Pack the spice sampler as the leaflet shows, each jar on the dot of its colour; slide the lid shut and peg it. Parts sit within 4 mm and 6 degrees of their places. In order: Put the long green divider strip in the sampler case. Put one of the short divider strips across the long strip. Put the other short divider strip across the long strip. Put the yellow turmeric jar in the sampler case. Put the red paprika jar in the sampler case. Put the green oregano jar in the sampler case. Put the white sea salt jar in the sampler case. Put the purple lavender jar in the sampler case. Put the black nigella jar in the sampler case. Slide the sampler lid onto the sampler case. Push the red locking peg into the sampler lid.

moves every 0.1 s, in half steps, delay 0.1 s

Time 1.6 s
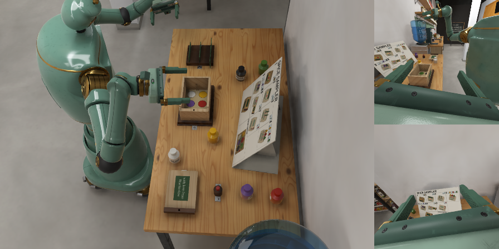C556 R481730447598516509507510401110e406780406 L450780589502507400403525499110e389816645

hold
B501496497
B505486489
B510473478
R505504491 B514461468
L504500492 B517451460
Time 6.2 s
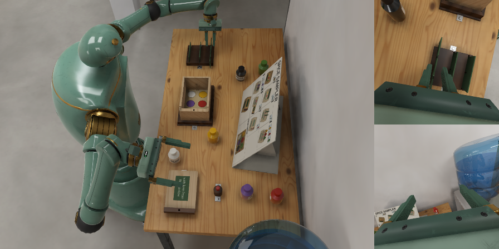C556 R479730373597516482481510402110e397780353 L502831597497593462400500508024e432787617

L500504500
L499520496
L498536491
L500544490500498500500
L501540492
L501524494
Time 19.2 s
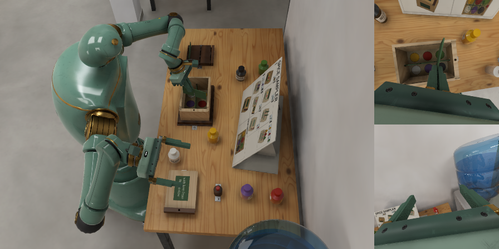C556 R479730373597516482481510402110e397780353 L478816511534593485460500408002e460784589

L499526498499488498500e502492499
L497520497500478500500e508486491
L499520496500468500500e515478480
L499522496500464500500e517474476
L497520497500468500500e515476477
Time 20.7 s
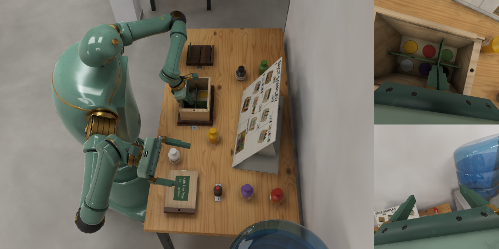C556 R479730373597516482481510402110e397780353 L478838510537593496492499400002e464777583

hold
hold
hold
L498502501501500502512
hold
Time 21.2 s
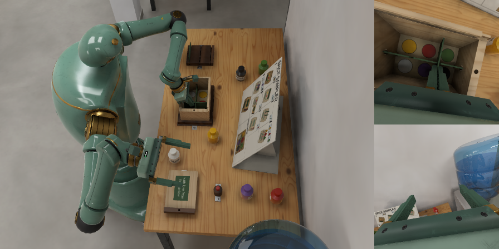C556 R479730373597516482481510402110e397780353 L478840510538593496492499400002e464776583

hold
hold
L498494501
L498476501
L500452500
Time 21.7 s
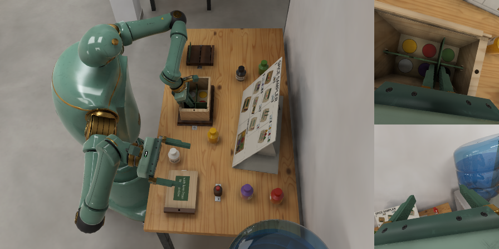C556 R479730373597516482481510402110e397780353 L478840510537593497493500400014e465776583

L502424499499500498500
L501406502499502498510
L501410517500514500500
L503426536500528500500
L505458560500538500500
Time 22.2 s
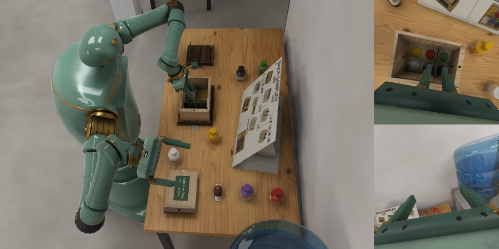C556 R479730372597516482481510402110e397780353 L478821511538593495488499401024e463764586

L504486579500538500500
L502502586500538500500
L501504587500538500500
L499504588501538502500
L498504587501538502500
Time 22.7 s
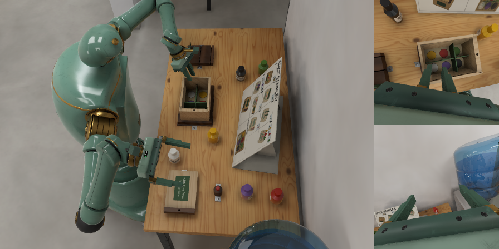C556 R479730373597516483481510402110e397780353 L479816533533592481452499412024e444764611

L498504587500538500500
L496504588500538500500
L496504588500538500500
L498506589500538500500
L498506589500538500500
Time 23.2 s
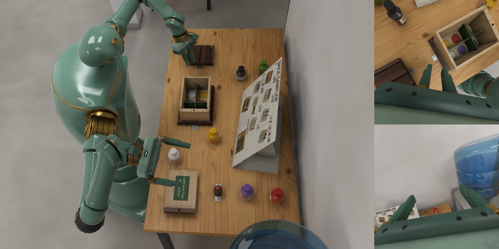C556 R479730373597516483481510402110e396780353 L479817556525592471425499434024e419767625

L496504588500538500500
L496502588502538499500
L495504589502538499500
L495504589503538500500
L496506591501540502500
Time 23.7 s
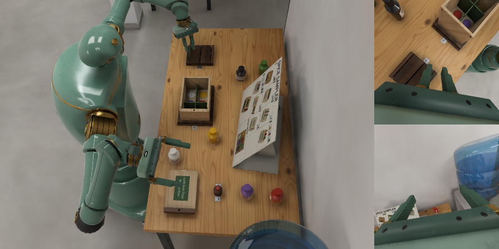C556 R479730373597516482481510402110e397780353 L478819578515592465409500460024e404768629

L496510588501540502500
L495518586502538499500
L494536572502536499500
L494550553503534500500
L497550528503528500500
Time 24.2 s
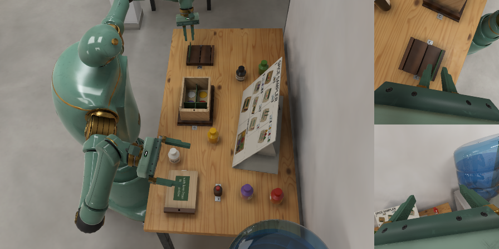C556 R479730373597516482481510402110e397780353 L476823600503592462400500493024e403769629

L498540510503518500500
L497522500502508499500
hold
L498500501500500500500
hold
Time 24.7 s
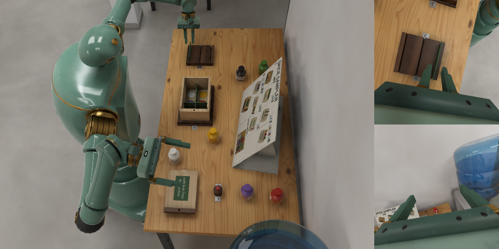C556 R479730373597516482481510402110e397780353 L476831604497593463400500507024e406770629

hold
L499518496
L499536493
L499544493
L499540496
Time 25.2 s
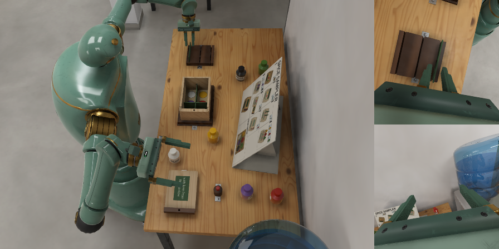C556 R479730373597516482481510402110e397780353 L476835603497593463400500507024e406771629

L499524498500500500500
L499508498
hold
L500498500500500500476
hold
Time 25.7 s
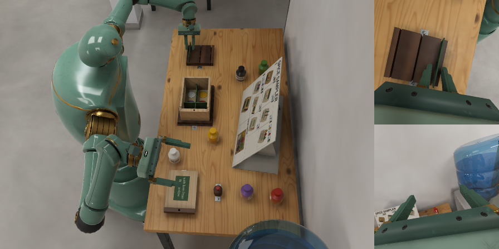C556 R479730373597516482481510402110e397780353 L475841602497593463400500507023e407772628

hold
hold
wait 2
L500468500
L500436497500498500500
L502412493500484500500
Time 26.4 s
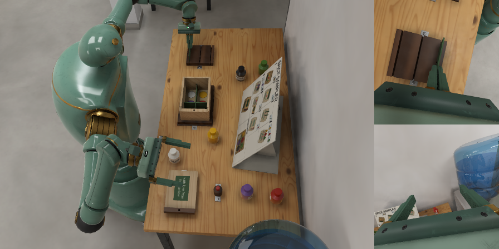C556 R480730373597516482481509402110e397780353 L476837603497593463400500508002e407772628

L502406483500468500500
L504410463500460500500
L504422441498460501500
L503446421498460501500
L504468407500460500500
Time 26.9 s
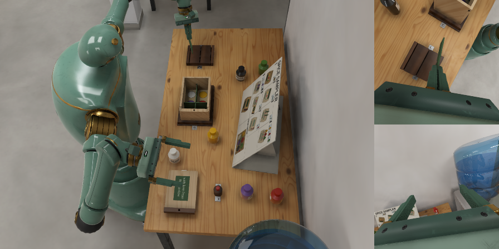C556 R479730373597516482481510402110e397780353 L477815593508593464403500477002e402768629

L504488399500460500500e520492499
L504498397499460498500e530492496
L504502397497460500500e539492494
L502504398497460500500e554494487
L504504397500460500500e572490481
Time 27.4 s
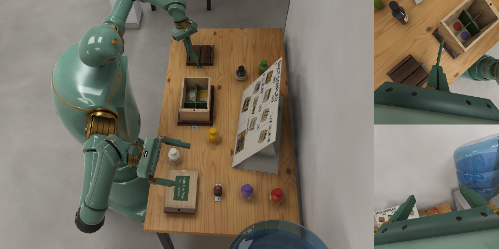C556 R479730373597516482481510402110e397780353 L478812569519593469415500447002e408767628

L502504398500460500500e582490475
L502504398499460498500e592490464
L504504399499460498500e602486448
L503504402500460500500
L501502409500462500500
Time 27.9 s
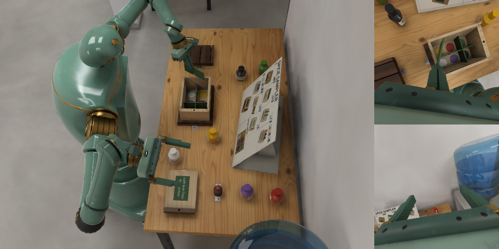C556 R480730373597516482481509402110e397780353 L479813540531593479443500418002e431764620

L499502429499470498500
L501500450499480498500
L501500476500490500500
L499500493500496500500
hold
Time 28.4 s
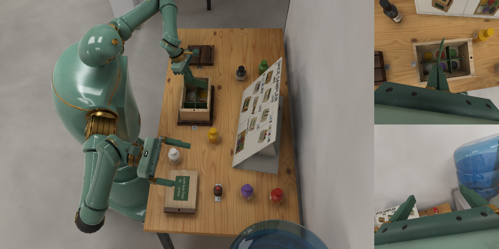C556 R479730373597516482481510402110e397780353 L479814526534593485460500408002e449762605

hold
L498506501
L500512500497500500500
L500522500
L498528501500498500500
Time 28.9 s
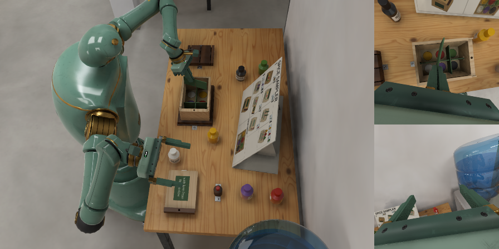C556 R479730373597516482481510402110e396780353 L479816526534592484461499408002e449763606

L499526498500488500500
L499520496500478500500
L499520496500468500500
L499522496500464500500
L497520497500468500500
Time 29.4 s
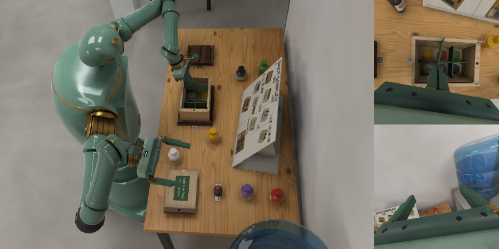C556 R479730373597516482481510402110e397780353 L479823525536593490478499403002e452766603

L497518497502476499500
L499520498502486499500
L500524500
L498530501
L497534500
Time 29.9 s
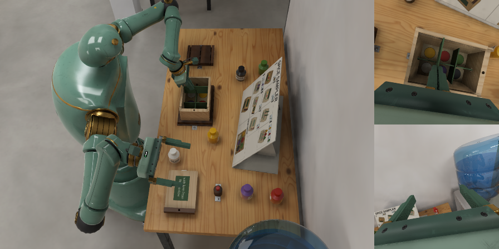C556 R479730373597516482481510402110e397780353 L479829524538593497493499400002e456769598

L499536498
L498538501
L498534501
L500530500
L500518500
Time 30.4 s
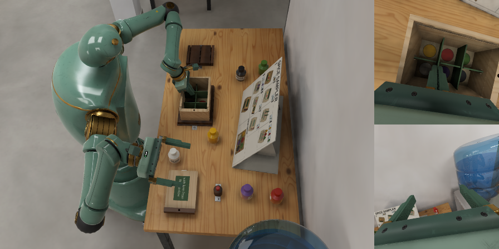C556 R479730373597516482481510402110e397780353 L479838524538593497493499400002e456775598

hold
hold
L498500501498500501512
hold
hold
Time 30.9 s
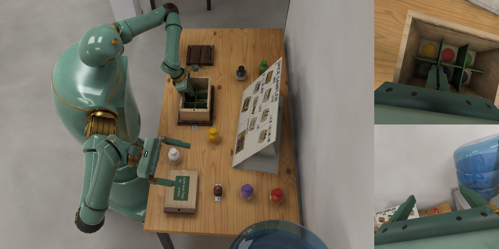C556 R479730373597516482481510402110e397780353 L479840524538592496493499400004e456777598

hold
L499496498
L500478500
L500452500
L500424500
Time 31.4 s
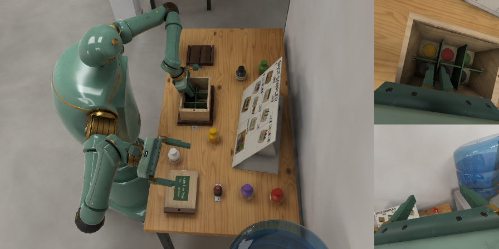C556 R479730373597516482481510402110e397780353 L479837524537593496493498400014e455776598

L503406503502500499540e500436503
L517406517502500496540
L534420536501498494540
L555450559499498493511
L567478574499498493500
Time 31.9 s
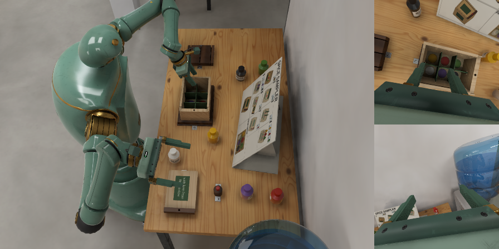C556 R479730372597516482481510402110e397780353 L482817528540592496493499400056e453763602

L574492582501498492500
L574494582501498492500
L572492580500498490500
L574492579500498490500
L575494581501498492500
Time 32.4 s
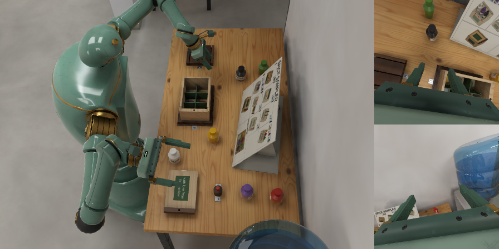C556 R479730373597516482481510402110e397780353 L503813551547588497495499400058e441764614

L574494579501498492500
L570494577500498490500
L562494571500500490500
L550494555
L534496536501498494500
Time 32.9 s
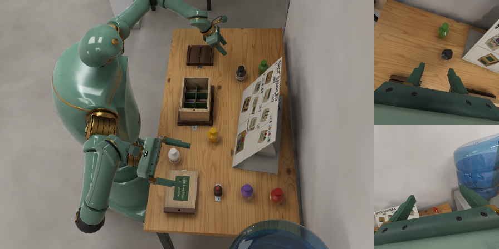C556 R479730373597516482481510402110e397780353 L521811571553585497495499400058e436767617

L518498516
hold
L500498500
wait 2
R500502500
R503506500501500502500
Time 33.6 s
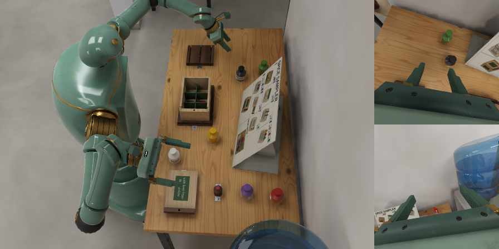C556 R479730373597516482481510402110e397780353 L525811574554584498496500400058e436767617

R506512501503498503500
R510518500504498505500
R513526500505498506500e507514502
R517534502506496508500e514516504
R522540505508496509500e513520503
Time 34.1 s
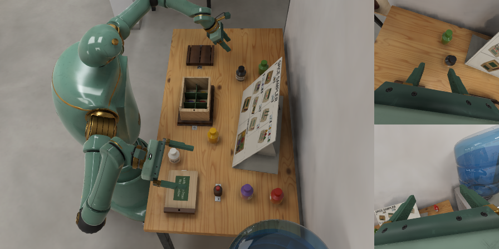C556 R482735373597521485482512402110e397782354 L525811574555584498496500400058e436767617

R526548507509494511500e514522504
R528552513509492511500e515524506
R531556519510490512500e518526506
R534560526508490514500e523528507
R536564535510488515500e530530509
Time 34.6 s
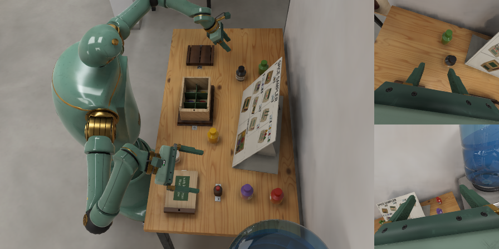C556 R489747375595530492486518403110e401788355 L525811574555584498496500400058e436767617

R538568544510484515500e533530512
R538570554510482515500e534530514
R538568567508480517500e540528514
R537566578507478515500e545526518
R536564586505476516500e552524520
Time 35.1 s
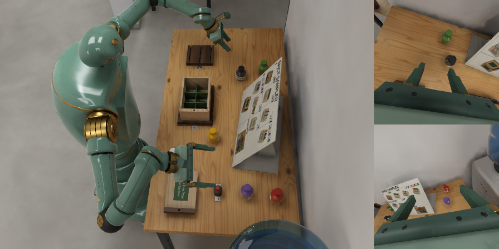C556 R501767390589545510499525403110e410795358 L525811574555584498496500400058e436767617

R533562595504474515500e553520521
R526558602501472514500e553516521
R520556607500470516500e556512524
R512552611497468515500
R508548612494468512500
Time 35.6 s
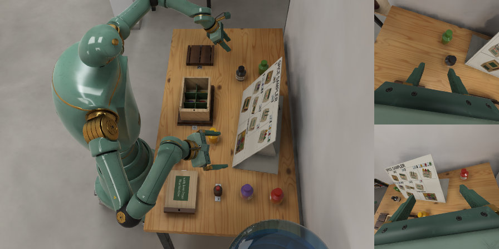C556 R509783416576557531518527406110e424799363 L525811574555584498496500400058e436767617

R501546610492470512500e557496526
R494544605490470510500e553488524
R487542598488470510500e550486524
R483540591485472507500e549484525
R482538579485474507500e546480525
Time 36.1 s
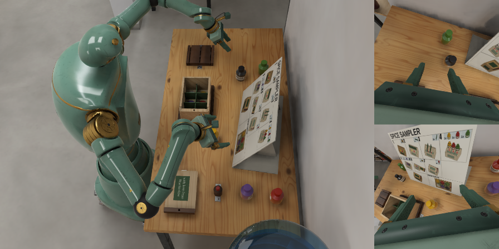C556 R508794442561567543538522410110e439798370 L525811574554584498496500400058e436767617

R480538570482476507500e542476520
R478538559482478507500e538476521
R478534549483480504500e532476518
R480532539484484503500e528476516
R481530531485486504500e524476514
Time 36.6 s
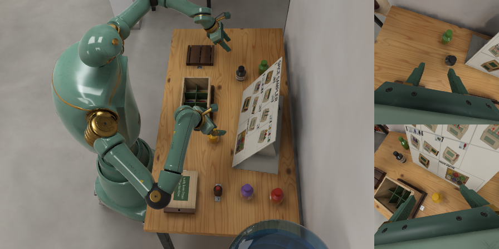C556 R504804460548577542555511417110e450792376 L525811574554584498496500400058e436767617

R483526524485488504500e521478514
R487522516487490503500e517482512
R489518512488492502500e513484507
R491514508493494501500e508486504
R494508505496496501500e505492503
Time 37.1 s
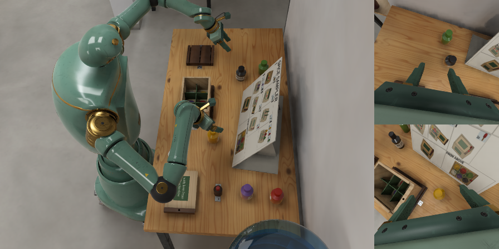C556 R500812466542583536564501423110e455786380 L525811574554584498496500400058e436767617

hold
hold
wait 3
R497498500
hold
R499498498
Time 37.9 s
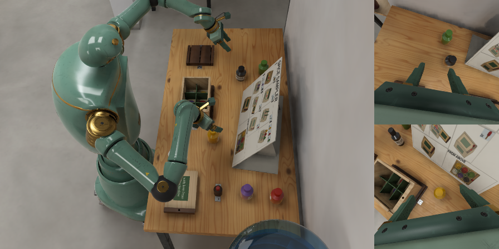C556 R499813467541584536565500424110e456785380 L525811574554584498496500400058e436767617

hold
hold
R501518502499500498460
R504538505499500498460
R506558508500498500466
R506568508
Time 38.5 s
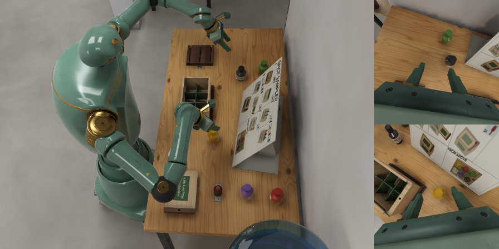C556 R500818467542584535565500424070e456787380 L525811574554584498496500400058e436767617

R505564503
R501554502
R498544501
R498536501499500498460
R500522500500500500460
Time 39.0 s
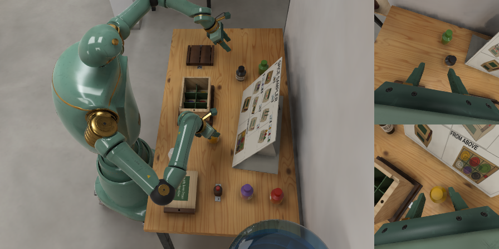C556 R501833468541584535565500424043e453795381 L525811574554584498496500400058e436767617

R498510501500500500471
hold
hold
hold
hold
R498478501
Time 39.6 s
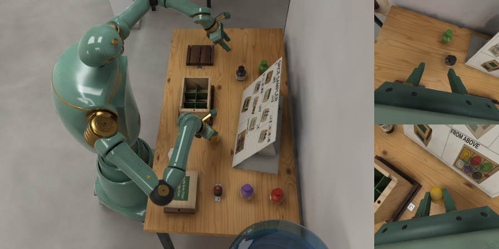C556 R501834468542583536565499424029e452796381 L524811574555584498496500400058e436767617

R498444501499500498500
R501406504
R496390511500500500500
R489394534
R485412561
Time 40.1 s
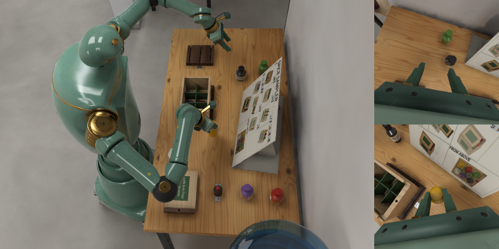C556 R501818469542583535565499424029e457788382 L524811574555584498496500400058e436767617

R479442586
R475470603 L498500501
R471488611502502499500e550474601
R470498612e542466600
R470500612e533454602
